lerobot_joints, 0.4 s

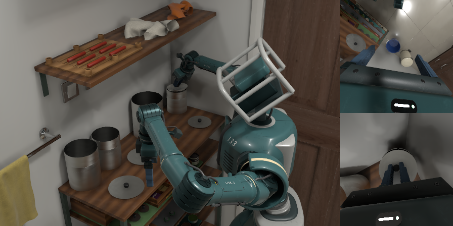R joints 98 95 -94 60 -97 63 9, 359 -799 163, 38 -35 -86, -68 -73 0, 17. L joints 127 44 -96 107 -58 101 -115, 380 170 329, 0 0 -100, 0 100 0, 110. Torso joints 393. Base. Camera 224 1253 1176, 7 -86 -50, -100 -7 -2
{"right_j1.pos": 97.9, "right_j2.pos": 94.6, "right_j3.pos": -94.0, "right_j4.pos": 59.9, "right_j5.pos": -97.1, "right_j6.pos": 62.6, "right_j7.pos": 9.5, "right_grip.pos": 16, "left_j1.pos": 126.9, "left_j2.pos": 43.8, "left_j3.pos": -95.6, "left_j4.pos": 107.2, "left_j5.pos": -58.5, "left_j6.pos": 101.0, "left_j7.pos": -114.7, "left_grip.pos": 100, "t1.pos": 393.4, "forward.pos": 0.0, "left.pos": 0.0, "turn_left.pos": 0.0}

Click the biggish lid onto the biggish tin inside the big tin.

{"right_j1.pos": 97.0, "right_j2.pos": 94.0, "right_j3.pos": -94.9, "right_j4.pos": 58.9, "right_j5.pos": -96.7, "right_j6.pos": 59.6, "right_j7.pos": 9.6, "right_grip.pos": 0, "left_j1.pos": 126.9, "left_j2.pos": 43.8, "left_j3.pos": -95.6, "left_j4.pos": 107.2, "left_j5.pos": -58.4, "left_j6.pos": 101.1, "left_j7.pos": -114.7, "left_grip.pos": 100, "t1.pos": 393.4, "forward.pos": 0.1, "left.pos": -0.1, "turn_left.pos": 0.0}
